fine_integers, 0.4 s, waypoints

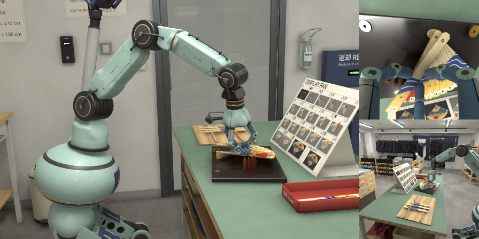R 463 -312 72, 11 14 -98, 62 77 17, 23, tips 0 -21 133, 16 10 132, -16 10 132. Base. Camera 115 -1495 452, 12 97 -22, 99 -13 -3
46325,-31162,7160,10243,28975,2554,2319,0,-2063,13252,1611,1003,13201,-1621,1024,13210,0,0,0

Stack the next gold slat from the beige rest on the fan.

46485,-31070,6643,10161,29003,2554,828,0,-1900,13251,1451,785,13072,-1385,778,13052,-3,46,0
